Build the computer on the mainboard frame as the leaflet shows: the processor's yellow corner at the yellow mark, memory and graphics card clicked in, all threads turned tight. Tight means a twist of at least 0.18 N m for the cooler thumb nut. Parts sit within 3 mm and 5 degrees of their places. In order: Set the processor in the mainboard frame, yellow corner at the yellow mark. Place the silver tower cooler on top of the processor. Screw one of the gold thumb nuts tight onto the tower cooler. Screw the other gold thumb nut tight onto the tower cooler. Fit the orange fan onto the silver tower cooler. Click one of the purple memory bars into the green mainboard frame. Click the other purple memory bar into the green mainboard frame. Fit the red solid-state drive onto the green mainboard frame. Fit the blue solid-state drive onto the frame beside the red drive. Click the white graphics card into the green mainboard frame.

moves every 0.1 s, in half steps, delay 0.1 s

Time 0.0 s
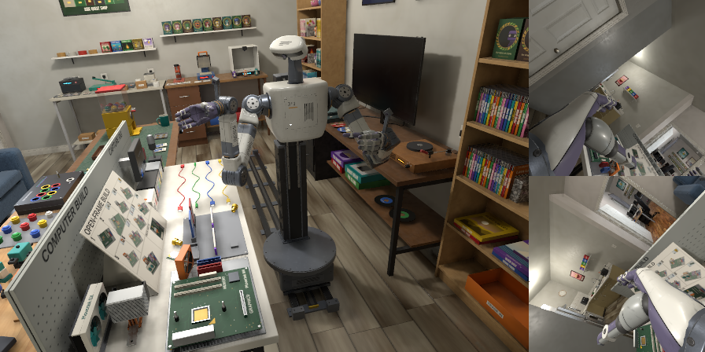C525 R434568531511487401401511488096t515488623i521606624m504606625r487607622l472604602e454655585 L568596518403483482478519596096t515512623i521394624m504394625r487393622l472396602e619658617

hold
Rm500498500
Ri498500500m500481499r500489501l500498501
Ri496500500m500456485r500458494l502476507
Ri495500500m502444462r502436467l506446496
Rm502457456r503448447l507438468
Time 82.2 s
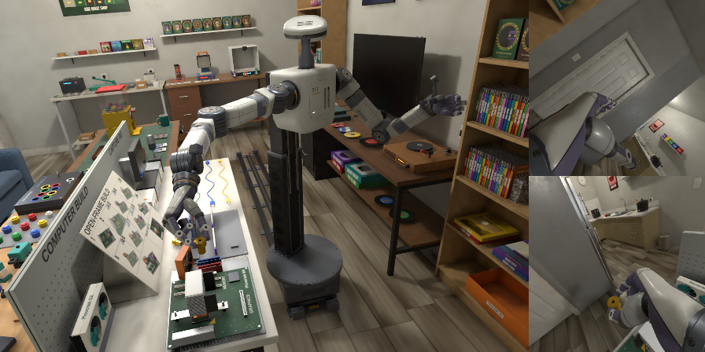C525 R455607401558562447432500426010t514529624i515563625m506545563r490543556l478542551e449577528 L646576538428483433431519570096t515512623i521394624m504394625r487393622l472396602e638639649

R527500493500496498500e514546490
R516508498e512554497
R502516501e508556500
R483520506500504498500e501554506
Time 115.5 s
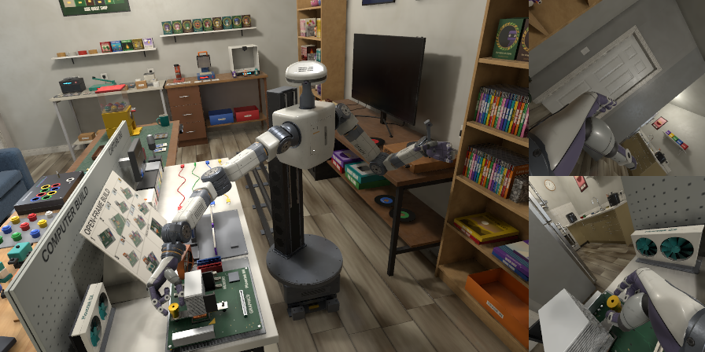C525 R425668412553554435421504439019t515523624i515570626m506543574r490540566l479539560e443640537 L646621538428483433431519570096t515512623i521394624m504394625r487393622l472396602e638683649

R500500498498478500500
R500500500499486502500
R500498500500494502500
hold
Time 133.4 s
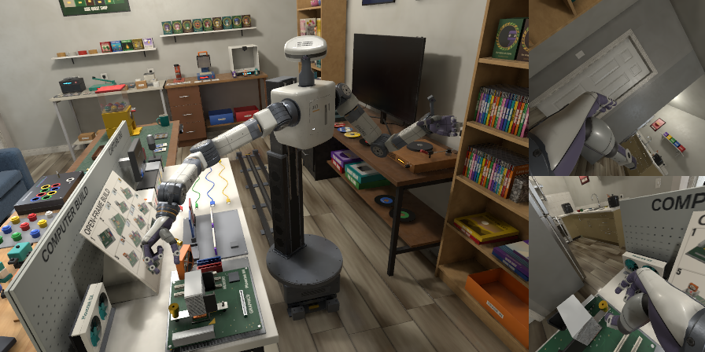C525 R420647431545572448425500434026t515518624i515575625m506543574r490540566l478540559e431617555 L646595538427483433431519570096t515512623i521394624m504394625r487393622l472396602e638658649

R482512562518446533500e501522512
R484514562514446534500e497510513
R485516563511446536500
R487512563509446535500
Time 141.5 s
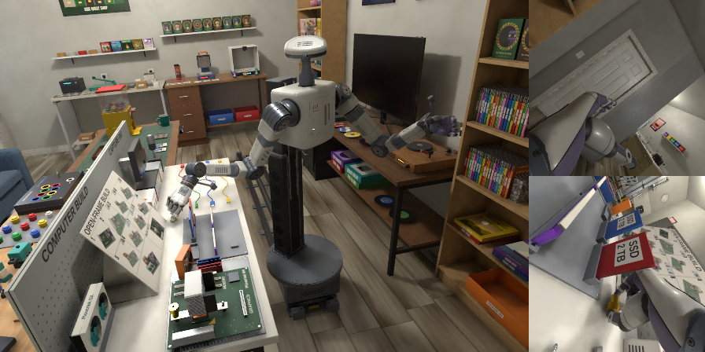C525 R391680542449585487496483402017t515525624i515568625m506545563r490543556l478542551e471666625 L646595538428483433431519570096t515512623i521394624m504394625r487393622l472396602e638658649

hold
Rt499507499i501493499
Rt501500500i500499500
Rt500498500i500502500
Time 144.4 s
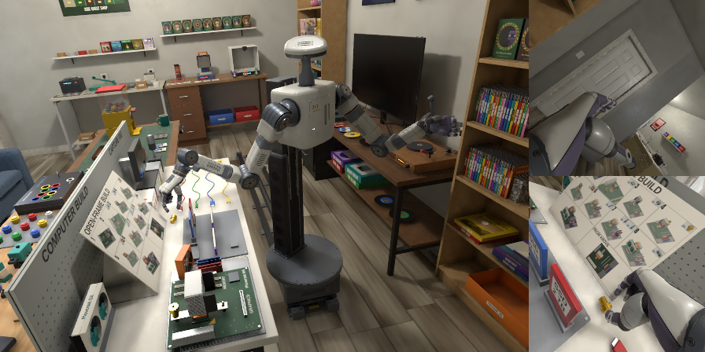C525 R390669545500599483422490439019t515523625i515571625m507544575r490540567l479539559e466669606 L646595538428483433431519570096t515512623i521394624m504394625r487393622l472396602e638658649

R499508513467548475500
R501512512466550477500e550524453
R500512510463550482500e557524447
R502512508462548487500e563522447
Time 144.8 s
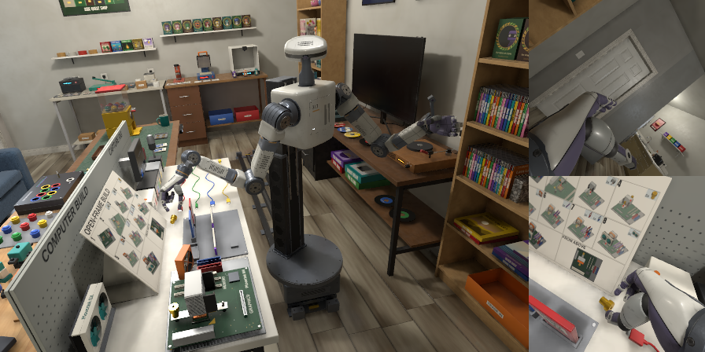C525 R390671547507590456403496475019t515523625i515571625m507544575r490540567l479539559e477675595 L646595538428483433431519570096t515512623i521394624m504394625r487393622l472396602e638658649

R504514507467542490500e558518453
R503514505474532494500
R500512502485518497500
hold
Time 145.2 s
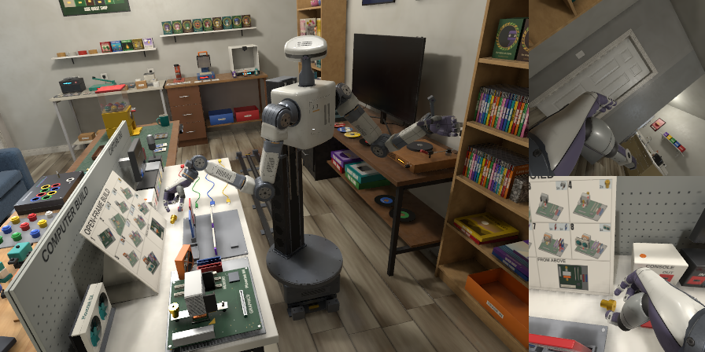C525 R391673548498577437400500502019t515523625i515571625m507544575r490540567l479539559e487678588 L646595538428483433431519570096t515512623i521394624m504394625r487393622l472396602e638658649

R500500500500502500500
hold
hold
R495516495
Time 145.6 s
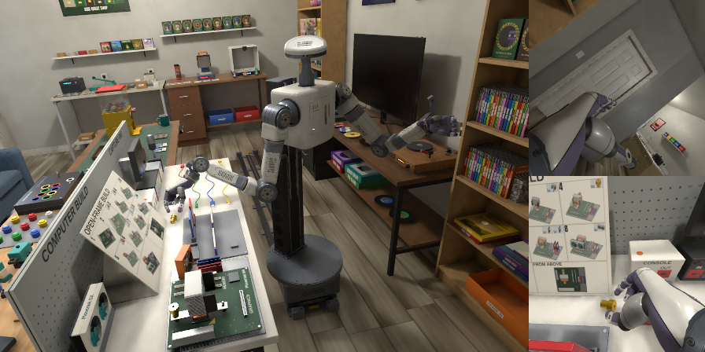C525 R391673548497577436400500504019t515523625i515571625m507544575r490540567l479539559e487678588 L646595538427483433431519570096t515512623i521394624m504394625r487393622l472396602e638658649

R492530492502502500500
R493536489
R498528492
R501516496
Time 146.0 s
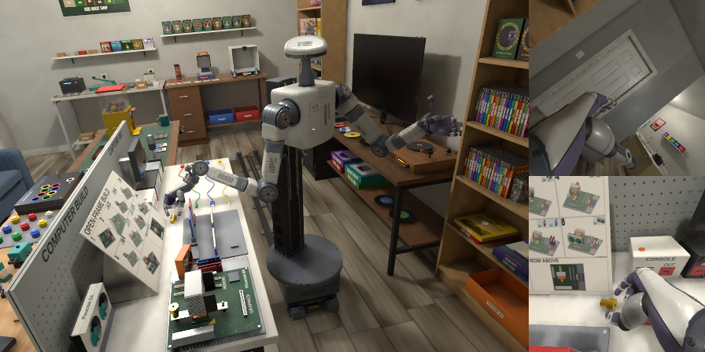C525 R389678546497578437400500505019t515523625i515571625m507544575r490540567l479539559e489678587 L646595538427483433431519570096t515512623i521394624m504394625r487393622l472396602e638658649

hold
R500500500
Rt500507499i500496500
hold
hold
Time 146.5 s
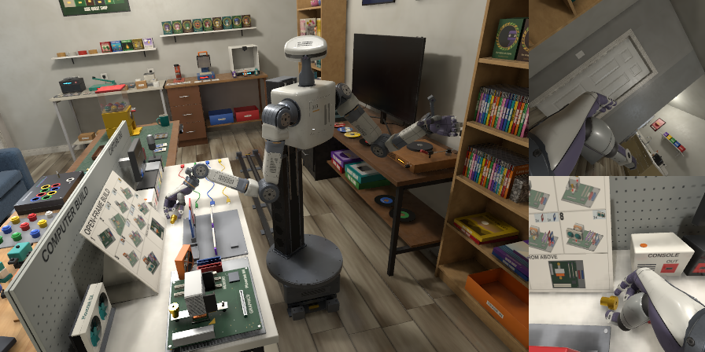C525 R389680546497577437400500505016t515526624i515569625m507544575r490540567l479539559e489678587 L646595538427483433431519570096t515512623i521394624m504394625r487393622l472396602e638658649

Rt500504500i500496500
hold
Rt500498500i500501500
Rt500504499i500496499m500500499r500500499
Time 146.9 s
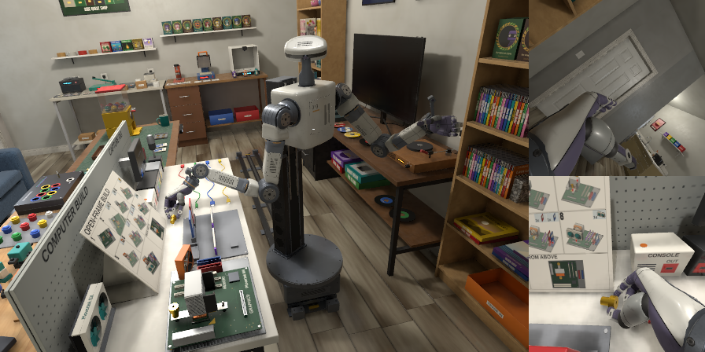C525 R389680546497577437400500505011t515530624i515567625m507544575r490540567l479539559e489678587 L646595538427483433431519570096t515512623i521394624m504394625r487393622l472396602e638658649

Rt500509497i501491497m500500497r500500497l500500498
Rt501514496i502486496l501500497
Rm500500497r500500497
Rm500500497r500500497l501501498
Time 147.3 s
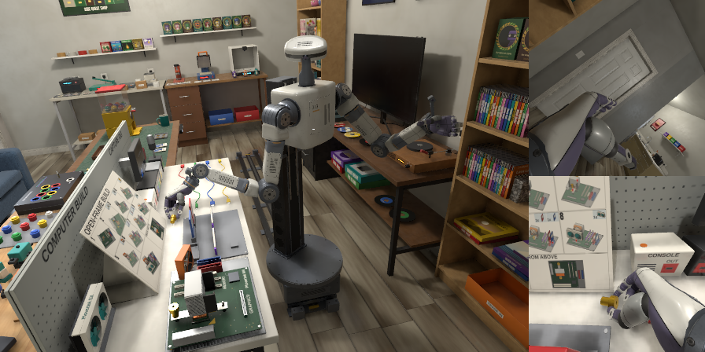C525 R389680546497577437400500505009t515531624i516565625m507544572r490540564l479539558e489678587 L646595538427483433431519570096t515512623i521394624m504394625r487393622l472396602e638658649

Rm500500497r500500497l500500498
Ri501488497m500500497r500500497l500500498
Rm500500497r500500497l500500498
hold
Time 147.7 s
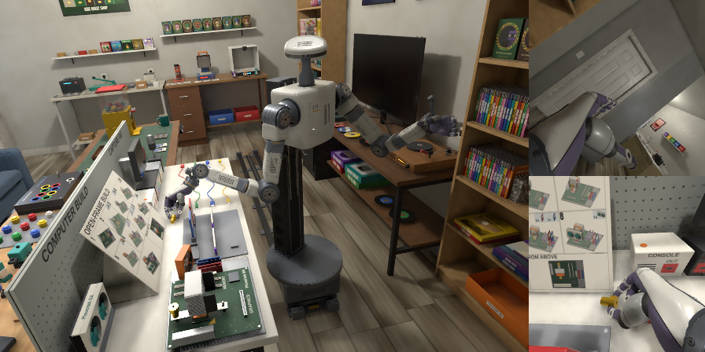C525 R389680546497577437400500505009t515531624i515565625m507544568r491540560l479540554e489678587 L646595538427483433431519570096t515512623i521394624m504394625r487393622l472396602e638658649

R500496500m500500497r500501497l500501498
R500478500
R501454498m500500497l500501498
R505424488r499501499
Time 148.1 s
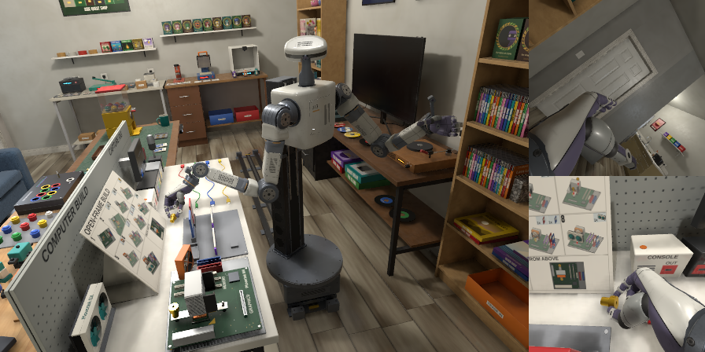C525 R389677546497577437400500505009t515531624i515565625m507544565r491541558l479541552e489678587 L646595538427483433431519570096t515512623i521394624m504394625r487393622l472396602e638658649

R513408476
R523406457504496499500m500501499r499501499l500501499
R533416441508490500500
R541430422515478501500
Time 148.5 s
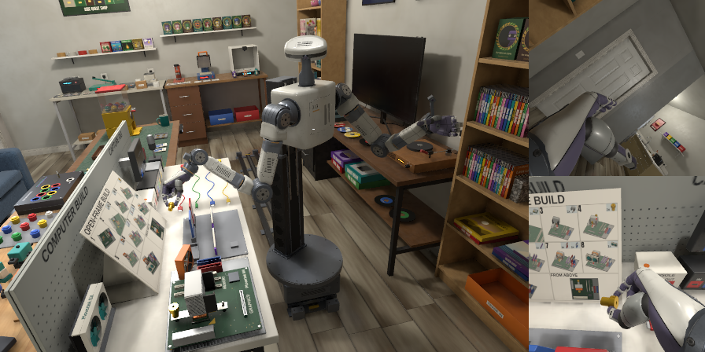C525 R394657538499579439400500502009t515531624i515565625m507545563r490542556l478542551e479675582 L646595538428483433431519570096t515512623i521394624m504394625r487393622l472396602e638658649

R546448411521468501500r500502499
R550464401530458503500
R553476397532452506500
R553482397533450508500
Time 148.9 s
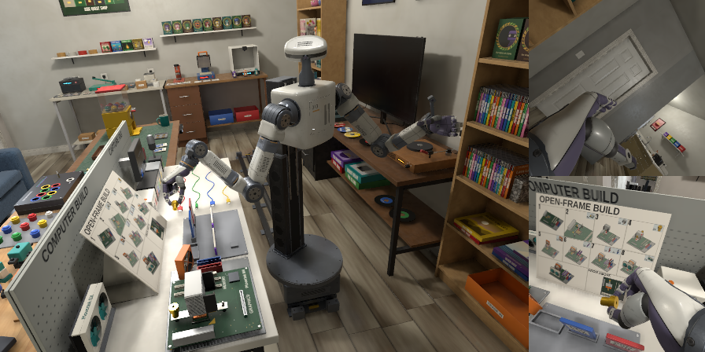C525 R405649519510589456403499476009t515531624i515565625m507545563r490543556l478542551e467670577 L646595538427483433431519570096t515512623i521394624m504394625r487393622l472396602e638658649

R555486396533450510500
R557486397532450515500
R559486395529450518500
R559486395528450520500
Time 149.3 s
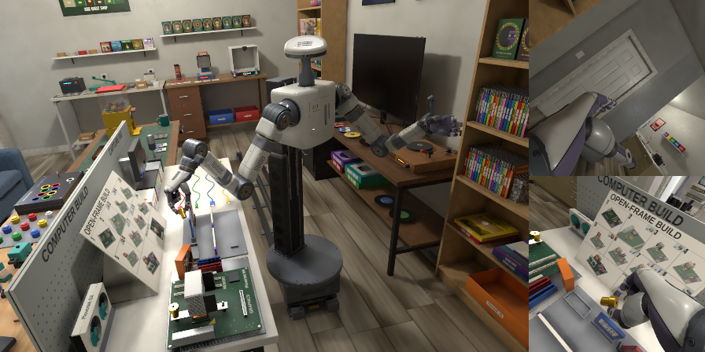C525 R416647499512598483417500443009t515531624i515565625m507545563r490543556l478542551e457662570 L646595538428483433431519570096t515512623i521394624m504394625r487393622l472396602e638658649

R559486397526450522500
R559486397523450525500
R559486397521450526500
R561488397517450529500e471440449
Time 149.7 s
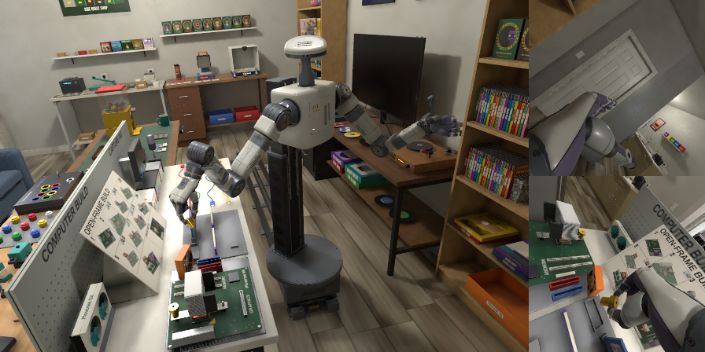C525 R428645479497600502442500418009t515531624i515565625m507545563r490543556l478542551e450651559 L646595538428483433431519570096t515512623i521394624m504394625r487393622l472396602e638658649

R562488398516450531500
R564488400512450532500
R564488400510450533500
R565488402506450534500
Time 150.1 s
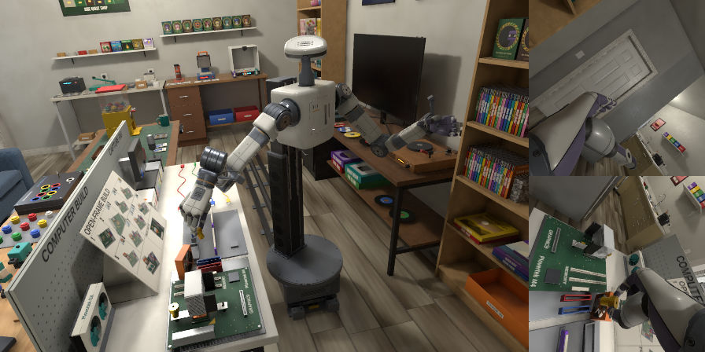C525 R438643462475597508469500405009t515531624i515565625m507545563r490543556l478542551e447641551 L646595538428483433431519570096t515512623i521394624m504394625r487393622l472396602e638658649

R565488402504450532500
R565488402500448533500e497430453
R563490402496450534500e499426455
R558496410495456528500
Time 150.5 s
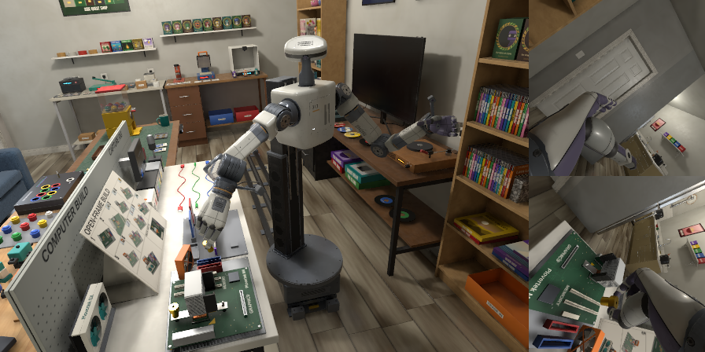C525 R451640440448586497508501400009t515531624i515565625m507545563r490543556l478542551e446623538 L646595538428483433431519570096t515512623i521394624m504394625r487393622l472396602e638658649

R555502414494462524500
R545514423494470516500
R533530432494480510500
R524544439495488503500e548528468
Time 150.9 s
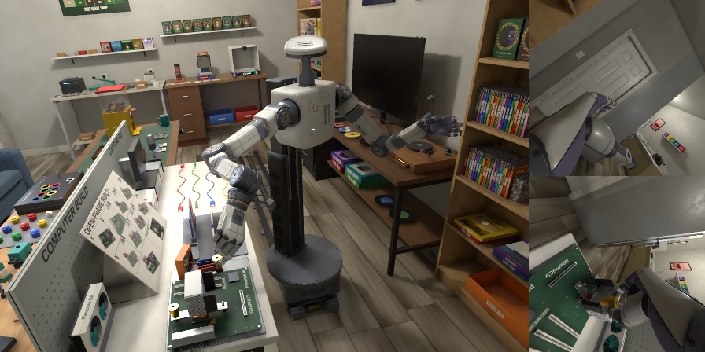C525 R459643424439577484527501404009t515531624i515565625m507545563r490543556l478542551e449612530 L646595538428483433431519570096t515512623i521394624m504394625r487393622l472396602e638658649

R515566453496492501500e551564479
R504588472e536562495
R492584492
R488562503
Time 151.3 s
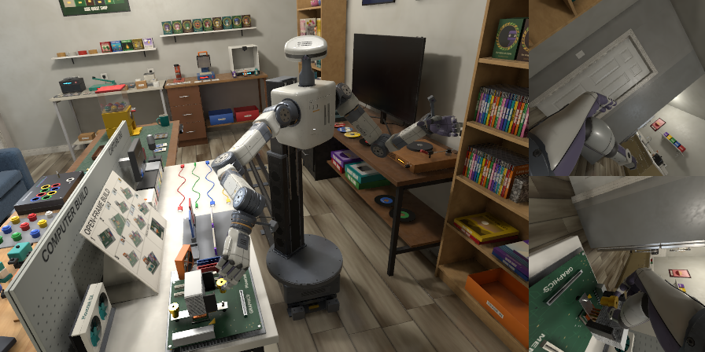C525 R460658418439577481530501405009t515531624i515565625m507545563r490543556l478542551e457622528 L646595538427483433431519570096t515512623i521394624m504394625r487393622l472396602e638657649

R493534504
R499514502
hold
hold
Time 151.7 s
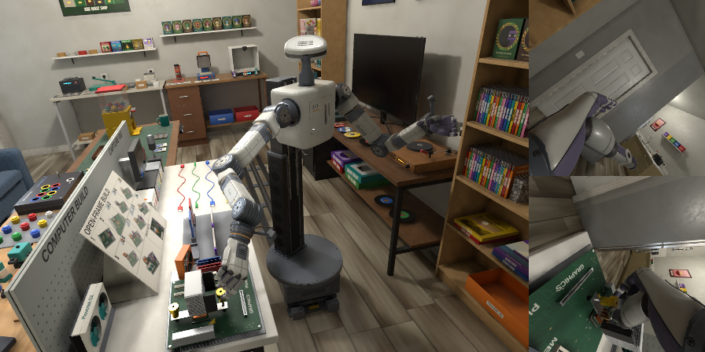C525 R459663418439577480531500405009t515531624i515565625m507545563r490543556l478542551e456624529 L646595538428483433431519570096t515512623i521394624m504394625r487393622l472396602e638658649

hold
R500502502496500499500
R501508504493500498500
R501512504493500498500
R500514502
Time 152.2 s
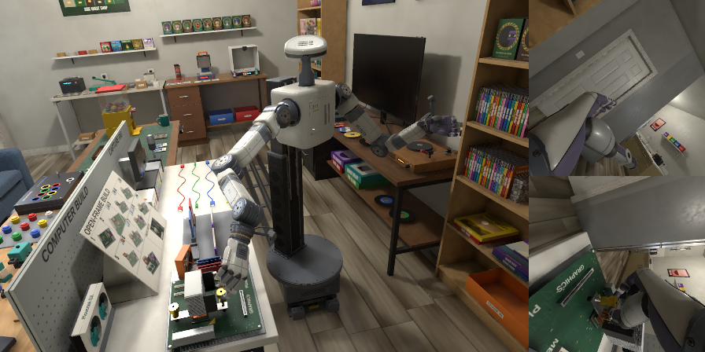C525 R459664419440577478531497405009t515531624i515565625m507545563r490543556l478542551e455625531 L646595538427483433431519570096t515512623i521394624m504394625r487393622l472396602e638658649

R500510500
hold
hold
hold
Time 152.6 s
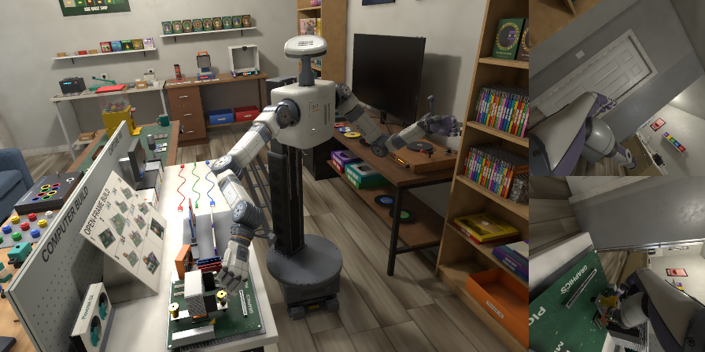C525 R459665419440577477531496405009t515531624i515565625m507545563r490543556l478542551e455625531 L646595538427483433431519570096t515512623i521394624m504394625r487393622l472396602e638658649

R500504500t501515496i503485496
R500510500t501513496i502487496
Rt500504499i500495499
Rt500499500i499501500
Rt500497500i500503500
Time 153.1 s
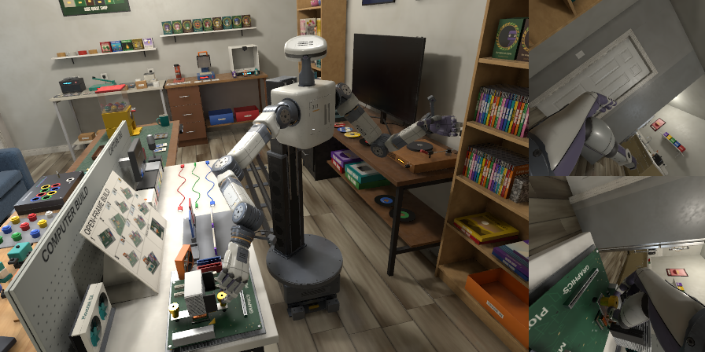C525 R459667419440577477531496405010t515530624i515565625m507545563r490543556l478542551e455626531 L646595538427483433431519570096t515512623i521394624m504394625r487393622l472396602e638658649

Rt500496500i500505500
R500500500
Rt500496500i500502500m500499502r500499502l500499501
Rt500497500m500499506r500498504l500498504
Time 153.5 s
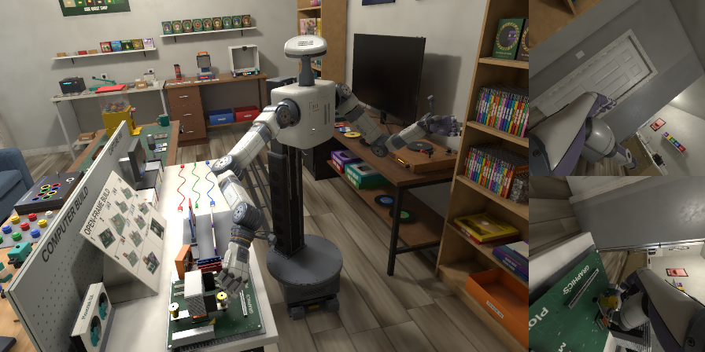C525 R459667419440577477531496405016t515526624i515570625m507545563r490543556l478542551e455626531 L646595538427483433431519570096t515512623i521394624m504394625r487393622l472396602e638658649

R500498500t500497500i500501500r500496505l501498506
R500484500499506496500m500500506r500498506l501499503
R500470500498516490500t500498500m499500506r500500504l500500502
R502468501495530481500r500500504l500500502
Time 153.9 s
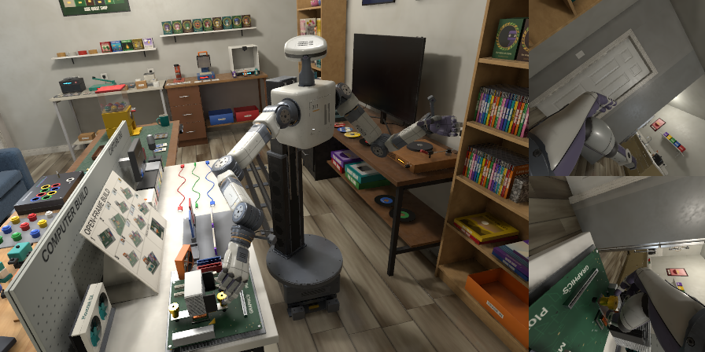C525 R459665419441578478528495404019t515524624i515571625m507544570r490540562l478540556e456625530 L646595538427483433431519570096t515512623i521394624m504394625r487393622l472396602e638658649

R503478505493544473500m500500502r500500502
R504488507490550467500m500500502r500500502
R504492509486552468500m500500501r500500502l500500502
R505496513485552471500
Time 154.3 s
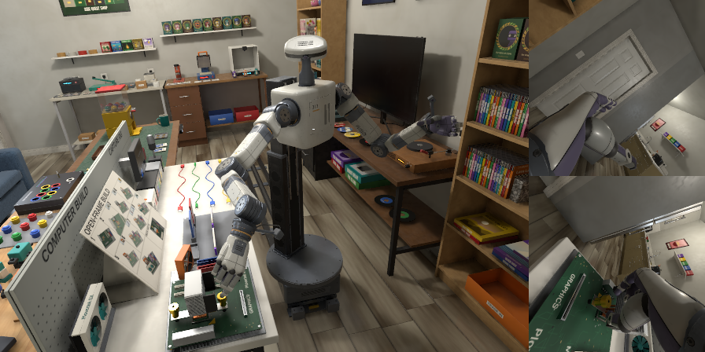C525 R460661420452587490497487401020t515523624i515571625m506543574r490540565l478540558e461628528 L646595538428483433431519570096t515512623i521394624m504394625r487393622l472396602e638658649

R506496515481552474500
R506500515479552474500l501499501
R506502515475552475500
R506504515474552478500
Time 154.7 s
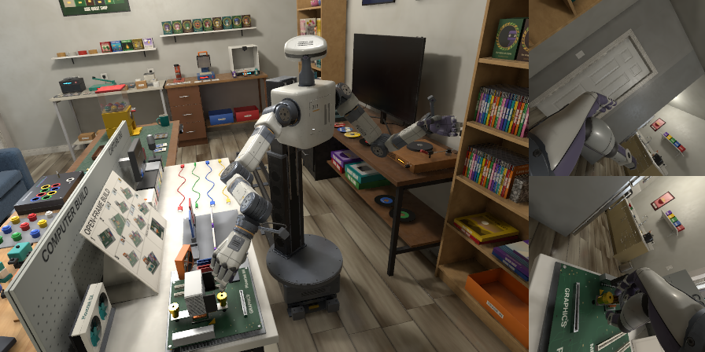C525 R462661423467594492458478412020t515522624i515571625m506543574r490540566l478539560e465633528 L646595538427483433431519570096t515512623i521394624m504394625r487393622l472396602e638658649

R506508515473552482500
R506510515471552484500e527524500
R507512513470552487500e529522499
R507512511469552489500
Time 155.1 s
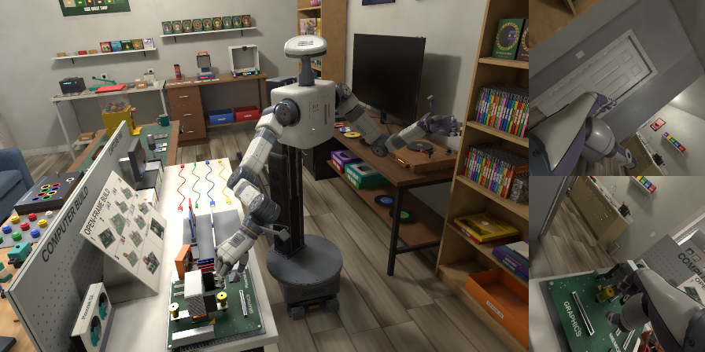C525 R463662426475596485430472434020t515522624i515571625m506543574r490540566l479539560e469638529 L646595538427483433431519570096t515512623i521394624m504394625r487393622l472396602e638658649

R506518509469550493500
R504528507476536495500
R503534503487522499500
R500524502494510499500
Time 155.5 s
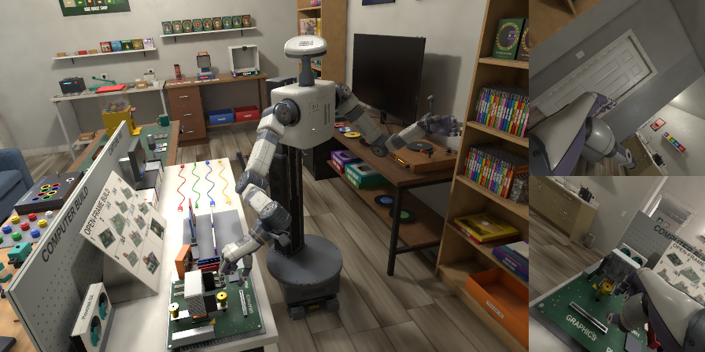C525 R464667427474593473411466468020t515522624i515571625m506543574r490540566l479539560e477643528 L646595538428483433431519570096t515512623i521394624m504394625r487393622l472396602e638658649

R500510500
hold
hold
hold
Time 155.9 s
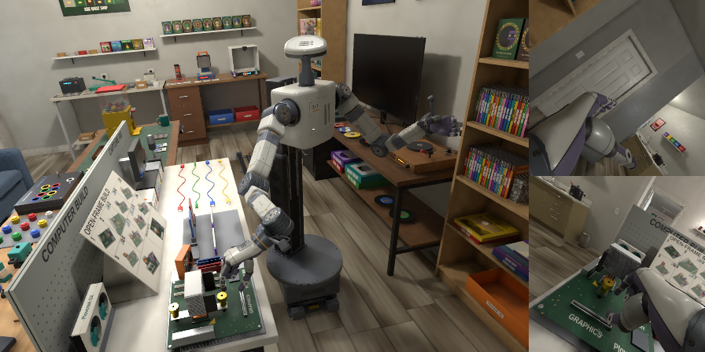C525 R464669427473592472410466472020t515522624i515571625m506543574r490540566l479539560e478643528 L646595538427483433431519570096t515512623i521394624m504394625r487393622l472396602e638658649

R495500495
R490500492
R490500486
R498500484
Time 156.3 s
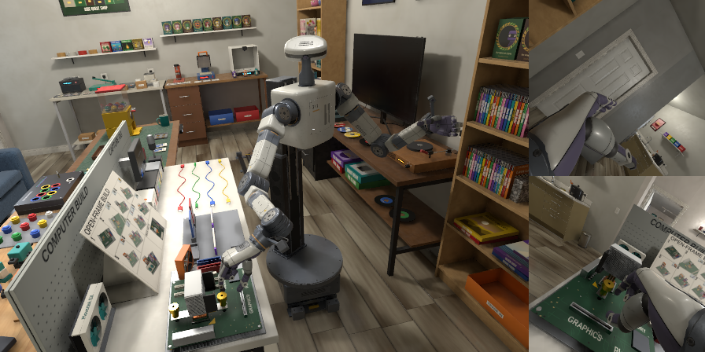C525 R463669426473592473411466471020t515522624i515571625m506543574r490540566l479539560e478642527 L646595538427483433431519570096t515512623i521394624m504394625r487393622l472396602e638658649

R509500487
R519500493
R523500492
R523500486
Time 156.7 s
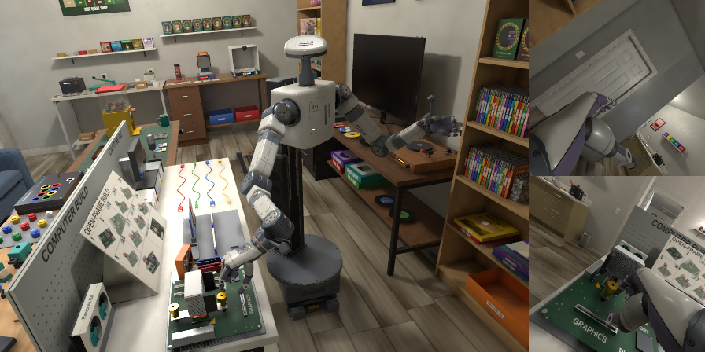C525 R465669424473592473410466472021t515522624i514573625m506543574r490540566l479539560e481641526 L646595538427483433431519570096t515512623i521394624m504394625r487393622l472396602e638658649

R519500477
R513500470i501498500
R503502470
R494502475i501501501
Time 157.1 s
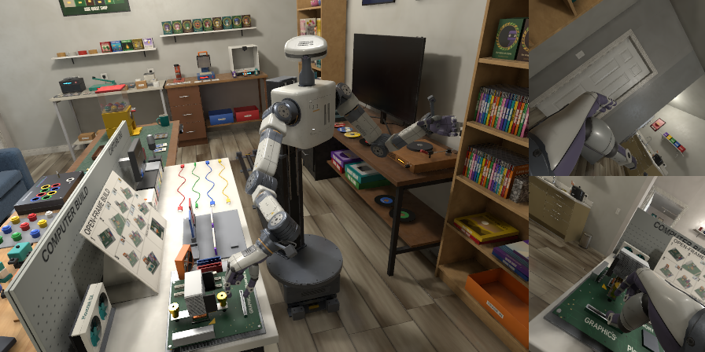C525 R468669420473592473410466472019t515522624i515569625m506543574r490540566l479539560e485639523 L646595538428483433431519570096t515512623i521394624m504394625r487393622l472396602e638658649

R485500481i500502501
R486498485
R506500482i499504500
R526500488i499505500
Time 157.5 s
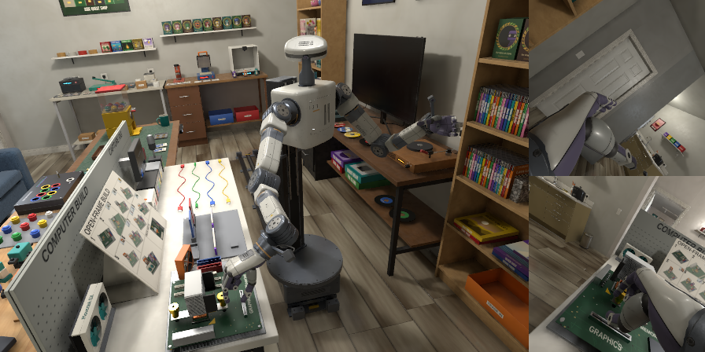C525 R467669416473592473411466471019t515522624i516570626m506543574r490540566l479539560e489635519 L646595538428483433431519570096t515512623i521394624m504394625r487393622l472396602e638658649

R532502521
R521500561i499500500
R490500570i500499500
R450498547
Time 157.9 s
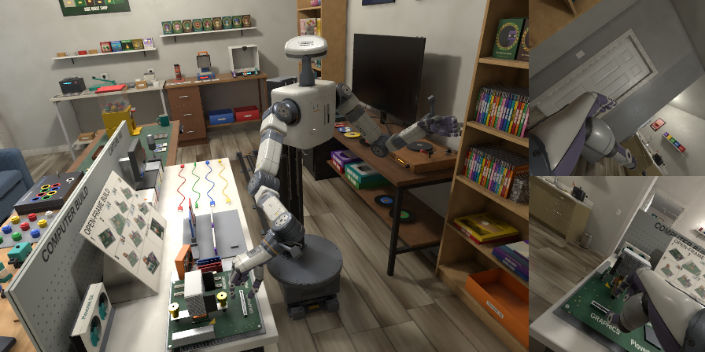C525 R471669424473592472411465471020t515522624i515572626m506543574r490540566l479539560e484642525 L646595538427483433431519570096t515512623i521394624m504394625r487393622l472396602e638658649

R440500517
R463500493502500500500
R496500484
R516498490
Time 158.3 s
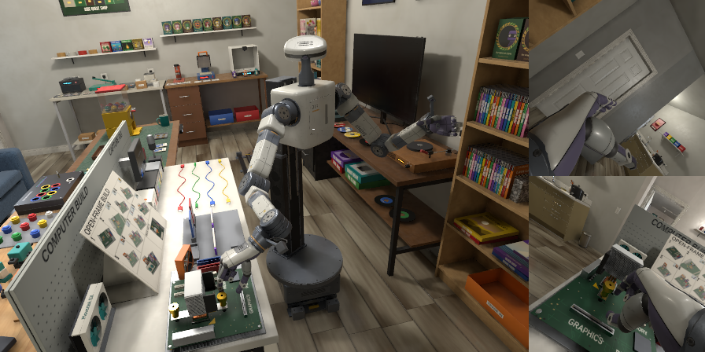C525 R463669425474593473410466471020t515522624i515572626m506543574r490540566l479539560e479642526 L646595538428483433431519570096t515512623i521394624m504394625r487393622l472396602e638658649

R523502494
R524500490
R522500482
R518500473i501497500
